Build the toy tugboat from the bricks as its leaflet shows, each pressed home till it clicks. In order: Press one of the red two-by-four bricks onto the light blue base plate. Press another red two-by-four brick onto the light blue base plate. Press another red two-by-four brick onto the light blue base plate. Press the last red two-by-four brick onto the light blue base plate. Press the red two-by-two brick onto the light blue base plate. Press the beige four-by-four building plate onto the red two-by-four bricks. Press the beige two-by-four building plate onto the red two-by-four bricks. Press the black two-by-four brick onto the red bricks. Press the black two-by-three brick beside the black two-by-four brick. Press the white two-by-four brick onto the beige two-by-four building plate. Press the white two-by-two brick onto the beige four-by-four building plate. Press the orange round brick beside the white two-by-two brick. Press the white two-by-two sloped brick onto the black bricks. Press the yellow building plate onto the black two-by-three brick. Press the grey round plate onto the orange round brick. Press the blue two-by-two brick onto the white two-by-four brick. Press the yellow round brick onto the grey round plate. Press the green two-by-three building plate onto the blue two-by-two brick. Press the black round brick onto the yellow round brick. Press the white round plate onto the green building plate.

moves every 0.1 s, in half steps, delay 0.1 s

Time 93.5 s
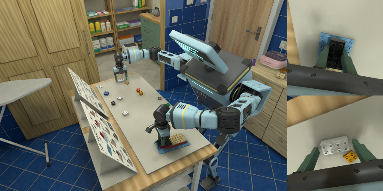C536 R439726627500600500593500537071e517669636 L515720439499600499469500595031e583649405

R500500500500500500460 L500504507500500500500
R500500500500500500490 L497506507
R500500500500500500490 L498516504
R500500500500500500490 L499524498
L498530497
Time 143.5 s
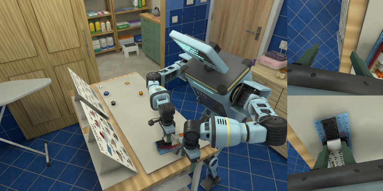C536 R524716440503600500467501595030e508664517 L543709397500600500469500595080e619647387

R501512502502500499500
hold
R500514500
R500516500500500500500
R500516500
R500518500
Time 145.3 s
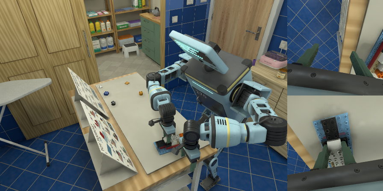C536 R523716440501600500468501595030e508664517 L543709397500600500469500595080e619647387

R500502500500500500514
hold
hold
hold
R500498500
R500488500
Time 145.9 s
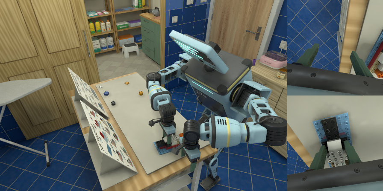C536 R524717440501600500468501595044e508664517 L543709397500600500469500595080e620647387

R500476500
R500466500
R500464503
R495474513500502500500
R489486530500504500500
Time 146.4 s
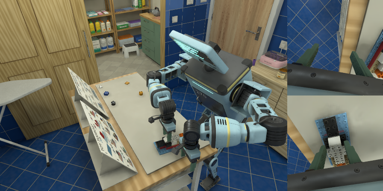C536 R523710440501600500468501595044e509661517 L543709397500600500469500595080e620647387

R479494554500508500500
R470496575500512500507
R462498592502516499500
R460500606502516499500
R456500612500518500500
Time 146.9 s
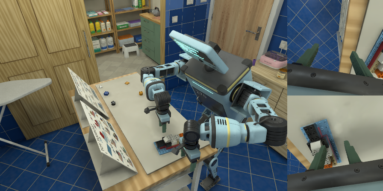C536 R516708459501600500478501598044e495660538 L543709397500600500469500595080e620647387

R457500613500518500500
R457502613502518499500
R456504612503518500500e480498614
R456504612503518500500
R457504613502518499500
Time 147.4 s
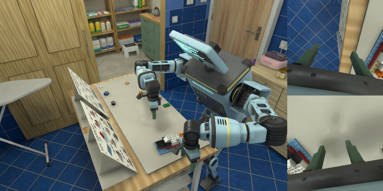C536 R504708489500600499495501600051e488661569 L543710397500600500469500595080e620647387

R457506613502516499500
R456504612501516502500
R458504610501518502500
R458506610502518499500e532506607
R456506612502518499500e540502606
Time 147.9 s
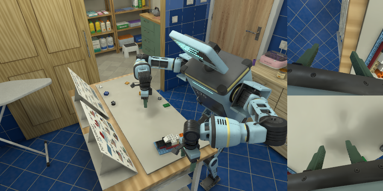C536 R493709517500600499510501600051e491664595 L543709397500600500469500595080e620647387

R458506610500518500500
R458506610500516500500
R456506612503518500500
R457506609503518500500
R457508609500518500500
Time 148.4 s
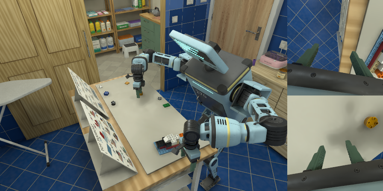C536 R480711547501600500526500597051e504666622 L543709397500600500469500595080e619647387

R458508610500518500500
R458508610501516502500
R457508609501516502500
R455508610500518500500
R455510610500518500500
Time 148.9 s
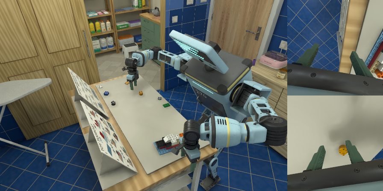C536 R467713580500600499543500590051e521667639 L543709397500600500469500595080e620647387

R457510609501518502500
R457512609503518500500
R459514605500516500500e512506511
R466514590500514500500e507506507
R472512571501512502500e502502503
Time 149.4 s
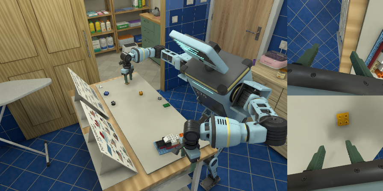C536 R456717610501600499557500582051e526668643 L543710397500600500469500595080e620647387

R481512545501508502500e498500501
R490512527e498500501
Re498500501
R498500501
hold
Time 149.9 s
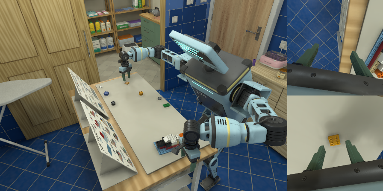C536 R452719619500600500561500579051e526668643 L543709397500600500469500595080e620647387

hold
R499510498
R499522498
R499534498500502500500
R499538498
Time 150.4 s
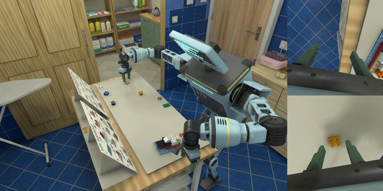C536 R452722619500600500561500579051e526668643 L543709397500600500469500595080e619647387

R499534498
R499526498
hold
R500504500
hold
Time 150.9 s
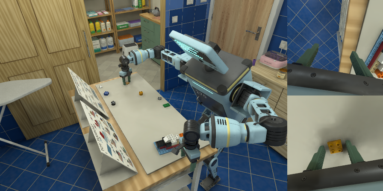C536 R452729618500600500561500579051e526669642 L543709397500600500469500595080e619647387

R500500500500500500460
R500500500500500500460
R500500500500500500460
R500500500500500500463
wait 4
R502490496
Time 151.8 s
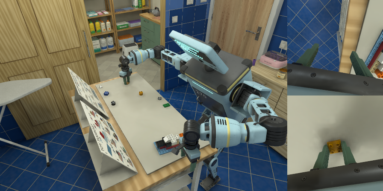C536 R452729618500600500561500579031e526669642 L543709397500600500469500595080e619647387

R505480487500498500500
R512472465500494500500
R519470440502490499500
R528470414502486499500
R532474397500484500500
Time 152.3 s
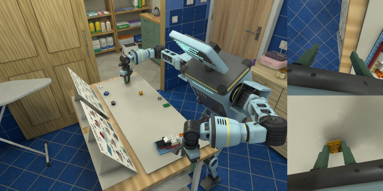C536 R455723609500600501557499582031e525668642 L543709397500600500469500595080e619647387

R537478389500482500500
R537482386499482498500
R537484386499482498500
R537486386499482498500e456494465 Le501500502
R537488386500482500500
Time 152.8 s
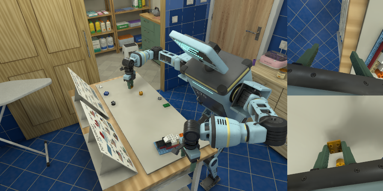C536 R465717578500600500542500591031e516668635 L543709397500600500469500595080e619647387

R536488384500482500500
R539492385499482498500
R537490386497482500500
R536492387500482500500e445490426
R536494387500482500500e446486413
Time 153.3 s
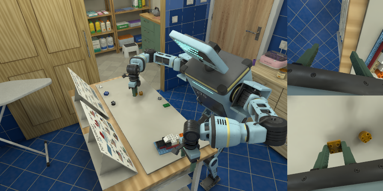C536 R475714547500600500526500596031e501666617 L543709397500600500469500595080e619647387

R536494384500482500500
R536494384499482498500
R537496386497482500500
R537496386498482501500
R536496384500482500500e477492387
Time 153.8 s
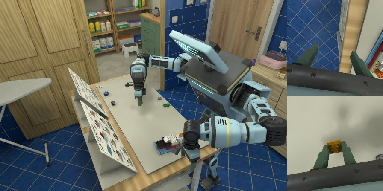C536 R485713518500600500511500599031e491665596 L543709397500600500469500595080e619647387

R536496384500482500500e486488385
R536496384498482501500e494492384
R536498384498482501500e504492387
R536498384499482498500
R536500384499482498500
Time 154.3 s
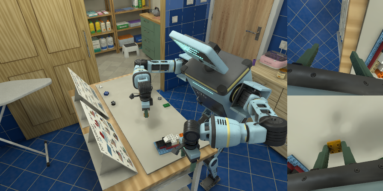C536 R495712487500600501494499600031e488662564 L543709397500600500469500595080e619647387

R537502386498482501500
R536500384498482501500
R536502384498482501500
R536504387498484501500
R531504402498486501500
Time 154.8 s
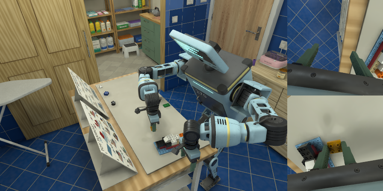C536 R507712452500600501476499597031e501662526 L543709397500600500469500595080e619647387

R525506421497488500500
R514508446497490500500
R507508468
hold
R500502497
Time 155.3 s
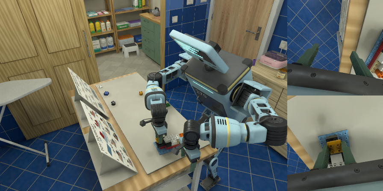C536 R512714436500600500468500595031e511663514 L543709397500600500469500595080e619647387

hold
hold
R499506498
R498514497500502500500
R498514497
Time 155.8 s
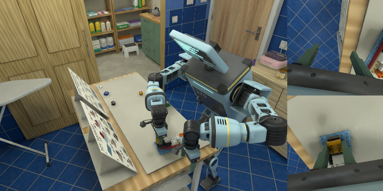C536 R512715436500600500468500595031e511664514 L543709397500600500469500595080e619647387

R496510498
R502504499
R507502500
R502502503
R496502505
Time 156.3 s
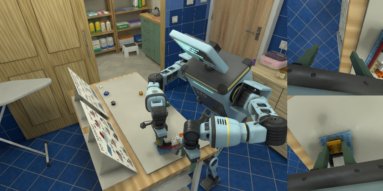C536 R512717436500600500469500595031e511665514 L543709397500600500469500595080e619647387

R497502502
R500504497
R500514497
R499522498
R499526498
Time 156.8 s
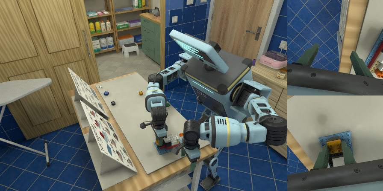C536 R512718436500600500469500595031e511665514 L543709397500600500469500595080e619647387

R500526500
R499528498
R499526498
R499516498
R499504498
R500502500
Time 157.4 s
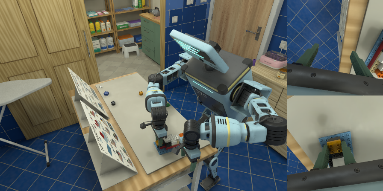C536 R512718436500600500469500595031e511665514 L543709397500600500469500595080e619647387

hold
hold
R499502498501500502513
hold
R500500500500500500500
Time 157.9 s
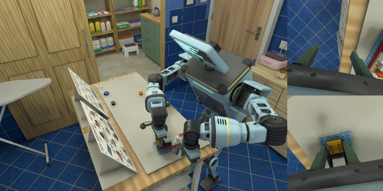C536 R512718436500600500469500595044e511665514 L543709397500600500469500595080e619647387

hold
R502496499 L500498500
R502486499 L500486500
R500472500 L500472500
R500450500 L501466502
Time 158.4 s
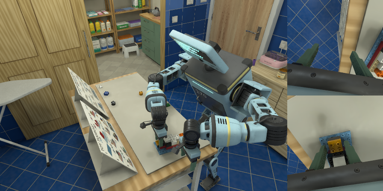C536 R512715436500600500469500595044e511664514 L543706397500600500469500595080e620646387

R500436500 L501468502
R502444499 L500482500
R500464500 L500494500
R500482500
hold
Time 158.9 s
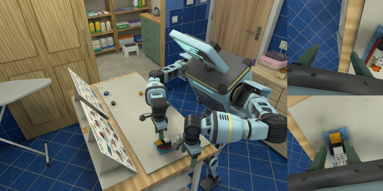C536 R512703436500600500469500595044e513657513 L543702397500600500469500595080e620644387

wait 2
B500499499
B499494498
B498488496
B498482494
B497477492
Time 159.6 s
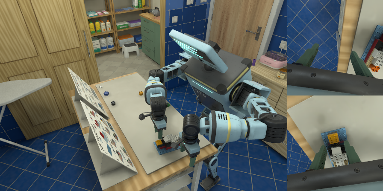C536 R511703438500600500469500595044e512657516 L541702399500600500469500595080e618644390

B496472491
B495469489
B495467488
B495465488
B495465488
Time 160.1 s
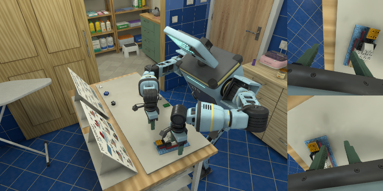C536 R500703459500600500473500596044e503657539 L529702419500600500473500596080e604644408

B495466488
B496468489
B496471490
B497475491
B497480493
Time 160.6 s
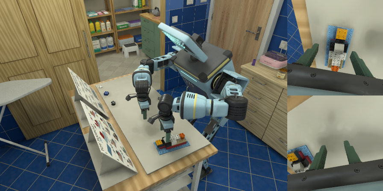C536 R491703479500600500477500597044e498657556 L518702437500600500477500597080e594644421

B498485495
B499491497
hold
hold
hold
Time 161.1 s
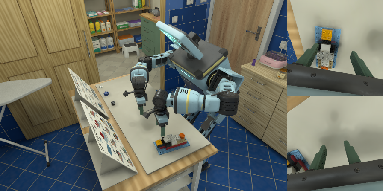C536 R487703488500600500479500598044e495657564 L513702446500600500479500598080e589644428

hold
hold
R494496509500500500536 L501500512500500500472
R488490521 L503502525500502500500
R477488543 L503502549500506500500
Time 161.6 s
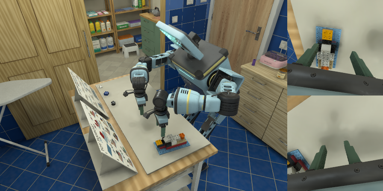C536 R487703488500600500479500598046e495657565 L514702446500600500478500598079e589644428

R464492567 L503502574500508500500
R451496591 L506504599500508500500
R443498603 L506506613500510500500e463484521
R442500609 L508508619500512500500e455476529
R442502609 L509508621500510500500
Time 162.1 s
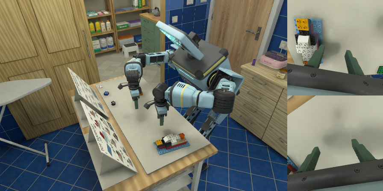C536 R474700510500600500479500598080e481657590 L515703471499600500487500599052e581640433

R441506610 L510510622502510499500
R439508609 L509510624502512499500
R439510609 L507510622500512500500
R441510610 L507512622500512500500e432486563
R442514609500500500500 L509514621502512499500e433486572
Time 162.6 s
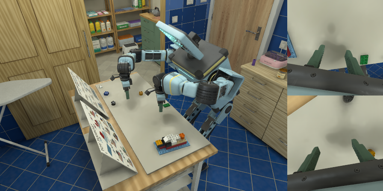C536 R457702540500600500479500598080e476660617 L518706504500600499497501600052e563636447

R443516603 L508514619502510499500
R450520589 L507516617500510500500
R460522572 L508520619500510500500
R473522548 L508526619500512500500
R486518525e505502521 L507528615502512499500
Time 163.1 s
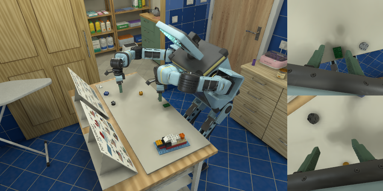C536 R444708564500600500479500598080e478664634 L520711537500600499508501600052e546636470

R494512509 L506532596503508500500
L506534574501506502500
L502530545e482512544
L499526520500502500500e492504523
L499514506e496506508
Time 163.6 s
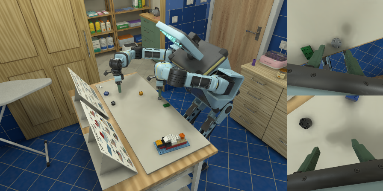C536 R443709566500600500479500598080e478664635 L521719557500600499514500599052e539640486

Le499504498
hold
hold
hold
hold
L499510498
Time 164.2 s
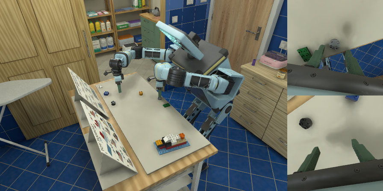C536 R443710566500600500479500598080e478664635 L521720558500600500514500599052e539640486

L499520498
L499532498500502500500
L498538497
L498534497
L499524498
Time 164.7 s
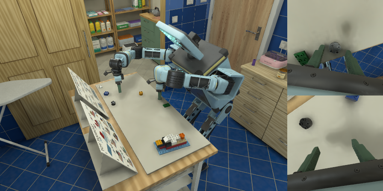C536 R443710566500600500479500598080e478664635 L521727557500600500515500599052e537645487

L499512498
hold
L500502500500500500460
R500500500 L500502500500500500460
L500502500500500500460
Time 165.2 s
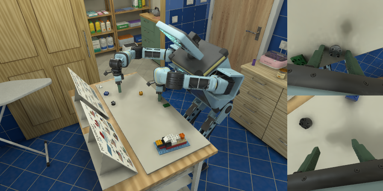C536 R443709566500600500479500598080e478664635 L521729557500600500515500599048e537646487

L499502498500500500467
hold
hold
hold
L500490497
L502478489
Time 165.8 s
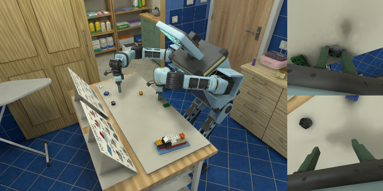C536 R443709566500600500479500598080e478664635 L521729557500600500515500599031e537646486

L507464468500496500500
L514456444500492500500
L520456417500490500500
L524460395500486500500e555462408
L527468386499486498500
